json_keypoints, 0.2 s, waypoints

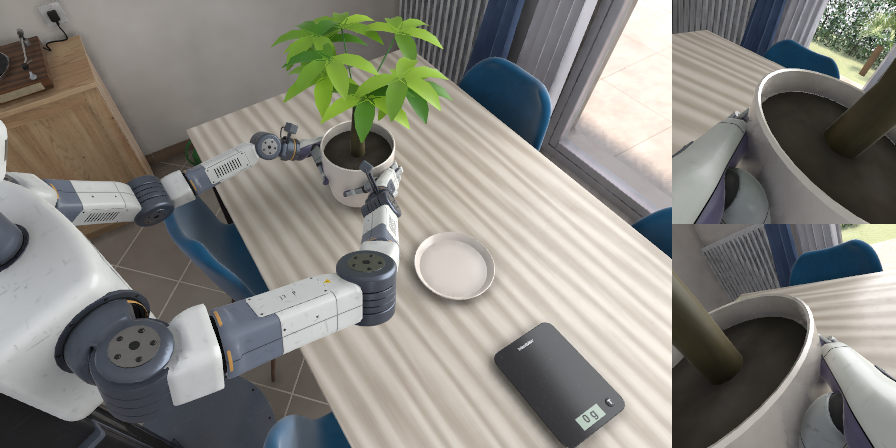R 758 -65 101, 17 81 -55, 98 -22 -2, 96, tips 9 -34 108, 16 131 106, 2 127 112, -13 121 113, -28 117 92. L 756 16 101, 17 -82 -55, -98 -22 2, 96, tips 11 33 109, 16 -134 103, 2 -129 110, -13 -123 111, -28 -118 92. Base. Camera 107 -550 979, 44 41 -80, 63 -77 -5
{"right": {"points": [738.0, -163.0, 167.2, 701.9, -52.6, 102.0, 815.1, -78.1, 99.3], "thumb": [8.8, -33.7, 108.4], "index": [15.7, 131.1, 105.8], "middle": [1.9, 126.7, 111.8], "ring": [-12.7, 120.8, 113.0], "little": [-28.2, 117.0, 92.4]}, "left": {"points": [736.0, 114.2, 166.6, 699.4, 3.5, 102.1, 812.7, 28.4, 99.4], "thumb": [11.5, 33.3, 109.0], "index": [15.9, -133.5, 103.5], "middle": [2.0, -128.9, 110.4], "ring": [-12.7, -123.1, 111.3], "little": [-28.3, -117.5, 91.9]}, "base": [0.0, 0.0, 0.000]}

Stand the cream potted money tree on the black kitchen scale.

{"right": {"points": [747.4, -137.4, 207.0, 707.3, -30.4, 138.5, 821.5, -50.5, 138.3], "thumb": [14.7, -29.8, 111.3], "index": [20.8, 123.3, 111.8], "middle": [3.7, 123.6, 113.2], "ring": [-12.6, 120.8, 112.9], "little": [-28.1, 117.2, 92.2]}, "left": {"points": [747.1, 93.7, 206.3, 707.1, -13.1, 137.2, 821.3, 7.0, 137.5], "thumb": [15.3, 30.7, 110.8], "index": [21.1, -127.3, 108.9], "middle": [4.1, -125.2, 112.2], "ring": [-12.7, -122.8, 111.5], "little": [-28.5, -118.7, 90.6]}, "base": [0.0, 0.1, 0.000]}
